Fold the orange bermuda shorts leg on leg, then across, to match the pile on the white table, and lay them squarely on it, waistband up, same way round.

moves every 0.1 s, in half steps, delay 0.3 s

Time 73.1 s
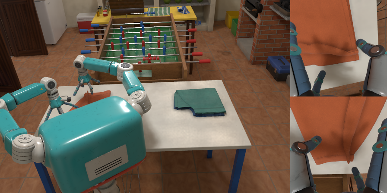C534 R393732620502599510435494576095t500446623i596500609m500554623r405500610e462686594 L368732554515599492551486415095t500554624i596500608m500446623r404500609e316680500

R504514489494528504500 L518514504508534507500
R504516489494528504500e498510499 L516514503507534509500
R505516491495528502500 L513516505507532509500
R503516491495528502500 L513516505506532506500
R503518491495526502500 L514518503505530504500
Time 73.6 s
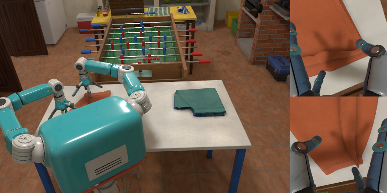C534 R394737617501600504459497591095t500446623i596500609m500554623r405500610e463690594 L372737556506600496521495402095t500554624i596500608m500446623r404500609e320682504

R503516491495522502500 L512516502505526504500
R503520491497520501500 L510518501503524503500
R503522492500518500500 L510520501502520501500
R503526492500516500500 L508524501500518500500
R503530492500516500500 L506524502500518500500
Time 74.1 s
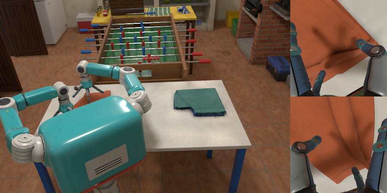C534 R395742615500600500481500598095t500446623i596500609m500554623r405500610e464693595 L375742558500600500494500400095t500555624i596500608m500446623r404500609e324683507

R504530495500514500500 L508524501500516500500
R502528494500512500500 L508524501500514500500
R502526494500512500500 L506524500500514500500
R502524494502512501500 L504522499500514500500
R504524495502512501500 L504518499500512500500
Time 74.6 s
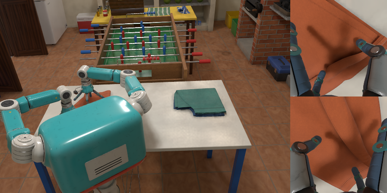C534 R395750614500600500496500600095t500446623i596500609m500554623r405500610e465698594 L377749559500600500477500403095t500555624i596500608m500446623r404500609e326687508

R503520497500510500500 L504516499502510501500
R501510496
L503500499500502500500
hold
hold
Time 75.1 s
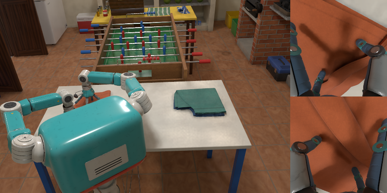C534 R395757613500600500506500600095t500446623i596500609m500554623r405500610e466702594 L378755559500600500467500406095t500555624i596500608m500446623r404500609e327691509

L501498498
hold
R502496501
L499498497
hold
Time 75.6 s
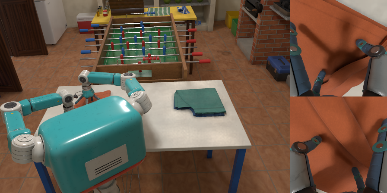C534 R395757613500600500506500600095t500446623i596500609m500554623r405500610e465702594 L378755559500600500466500406095t500555624i596500608m500446623r404500609e327691509

R501496498
hold
R501496498
R499496497 L498498499
R494498498 L494498500
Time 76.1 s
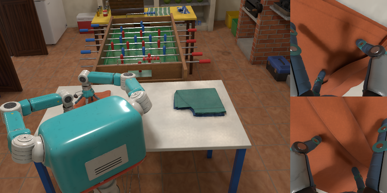C534 R395757614500600500506500600095t500446623i596500609m500554623r405500610e465702594 L378755559500600500466500406095t500555624i596500608m500446623r404500609e327691509

R490498499500502500500 L490496499500498500500
R486498497 L488496498
R484498497 L485496499500498500500
R482498498502502501500 L484498499500498500500
R479498499 L481498500500496500500
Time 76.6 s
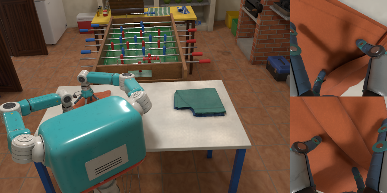C534 R393757614500600500507500600095t500446623i596500609m500554623r405500610e464702593 L376755559500600500467500406095t500555624i596500608m500446623r404500609e326691509

R479498499501504503500 L481498500
R478498497501506504500 L479496499500498500500
R475496498500506506500 L477496498500498500500
R473494497501506504500 L477496500502496501500
R472494497501506504500 L477498500502496501500
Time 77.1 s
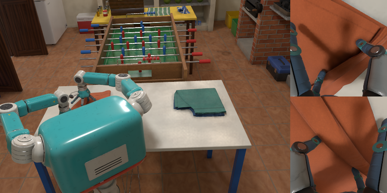C534 R387758614499600501510500600095t500446623i596500609m500554623r405500610e458702591 L371756559500600500469500405095t500555624i596500608m500446623r404500609e323691507

R472494497501506504500 L475498500500496500500
R473496497502506507500 L473496499500494500500
R473496497503506510500 L475496500500494500500
R475494498503506510500 L475496500500496500500
R475494498501506509500 L475494500500496500500
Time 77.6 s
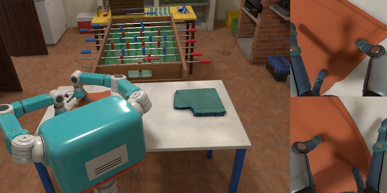C534 R379757614495600501515500599095t500446623i596500609m500554623r405500610e451702588 L364755560500600500473500404095t500555624i596500608m500446623r404500609e320691504

R475494498501506509500 L475494500500494500500
R477492499502508507500 L477494500500494500500
R478492497502506507500 L478494501500494500500
R480494497502506507500 L479494499
R482494496502506507500 L479494499499496502500
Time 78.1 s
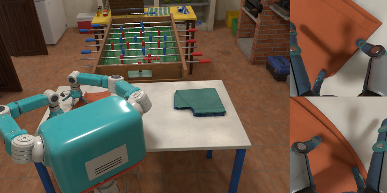C534 R372757614487599503521500598095t500446623i596500609m500554623r405500610e447702586 L357755560501600500477500403095t500555624i596500608m500446623r404500609e316690501

R484494497502504507500 L481494500499496502500
R486494497502504507500 L484494499500496500500
R488494498502504505500 L485494499
R489494496501504504500 L487494500502498501500
R492494497501502504500 L492494499502498501500
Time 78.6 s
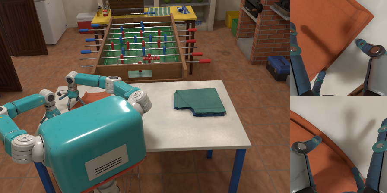C534 R366756614481598505526500597095t500446623i596500609m500554623r405500610e444702584 L351754560500600500481500402095t500554624i596500608m500446623r404500609e314690499

L496496499500498500500
hold
L503498499
hold
hold
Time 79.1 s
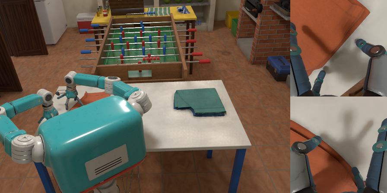C534 R363755614478597506528500596095t500446623i596500609m500554623r405500610e443702584 L348754561500600500483500401095t500555624i596500608m500446623r404500609e313690498

hold
R504498495e494494498
hold
hold
hold
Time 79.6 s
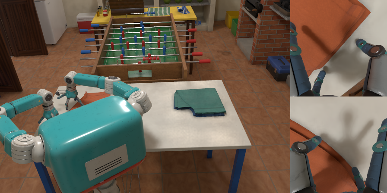C534 R363755614478597506528500596095t500446623i596500609m500554623r405500610e443702584 L348754561500600500483500401095t500555624i596500608m500446623r404500609e313690498

hold
R513492498t500492500m500508500
R522486497499496497500t500487501m500515500
R528484499499494496500t500487500
R526482498499494497500
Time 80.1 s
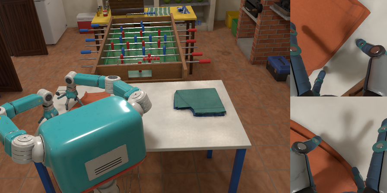C534 R363755613478597506528500596095t500446623i596500609m500554624r405500610e443701584 L348754561500600500483500401095t500554624i596500608m500446623r404500609e313690498

R529484502499494497500
R531484502499494496500
R531484502499492496500t500499500
R532486505499492497500
R534488505499492497500
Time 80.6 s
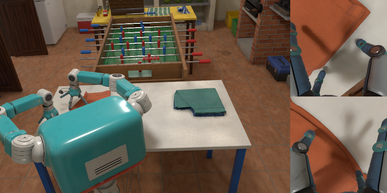C534 R370752614481598504523500597124t500431623i596500609m500569623r405500610e449700588 L348754561500600500483500401095t500554624i596500608m500446623r404500609e313690498

R533488507499492496500
R533490507500490494500
R533494509499490496500
R534498512499490496500
R535500516499492496500
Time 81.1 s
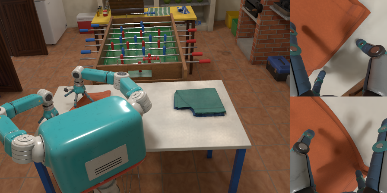C534 R378749616484599503516500599125t500430623i596500609m500569623r405500610e455699591 L348754561500600500483500401095t500554624i596500608m500446623r404500609e313690498

R535504521499492496500
R538510526499490496500
R534514529501490496500
R531514528501492496500
R520512522501492498500
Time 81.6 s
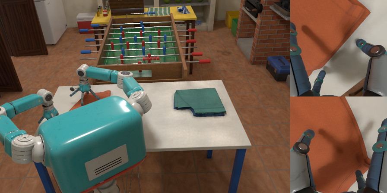C534 R387750621488599501507500600125t500430623i596500609m500569623r405500610e461699593 L348754561500600500483500401095t500555624i596500608m500446623r404500609e313690498

R511512517501494498500
R500510513500496500500
R490508511501498503500
R483506507501500504500
R480504502501500504500
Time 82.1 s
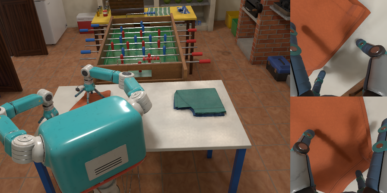C534 R393755628491600500500500600125t500430623i596500609m500569623r405500610e463700593 L348754561500600500483500401095t500555624i596500608m500446623r404500609e313690498

R478498501500500506500
R479496499500500506500
R480496497500500506500
R478498497502500507500
R478496497502500507500
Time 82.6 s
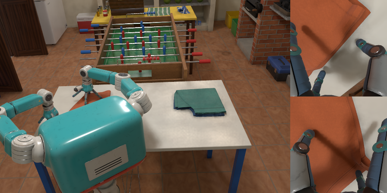C534 R387756630487599500499500600125t500430623i596500609m500569623r405500610e457701591 L348754561500600500483500401095t500555624i596500608m500446623r404500609e313690498

R480496497501500504500
R480496497501500504500
R480496497501500504500
R480496495500500506500
R480496495
